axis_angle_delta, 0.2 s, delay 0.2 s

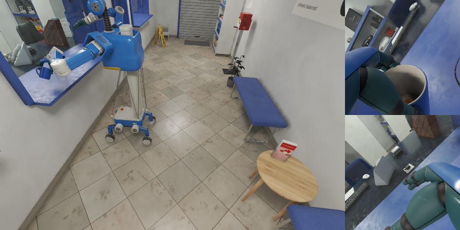R 471 -166 1273, 63 69 -35, 64 -72 -28, 96, tips 15 -12 123, 21 106 124, 4 106 125. L 577 274 1010, 25 22 -94, -97 6 -25, 71, tips 17 -2 126, 22 -87 125, 4 -89 126. Base. Camera -588 1498 1665, 2 -75 -66, -100 -6 4

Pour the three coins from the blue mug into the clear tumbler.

right position: -0.1 -0.1 0.0; rotation: 0.38 -0.92 0.08 0.1
left position: -0.1 -0.2 0.1; rotation: 0.93 -0.37 0.02 0.7; gripper: 5.6; thumb: 0.1 -3.0 0.0; index: -0.2 3.1 -0.5; middle: 0.0 1.7 -0.3
base: 0.0 0.0 0.0
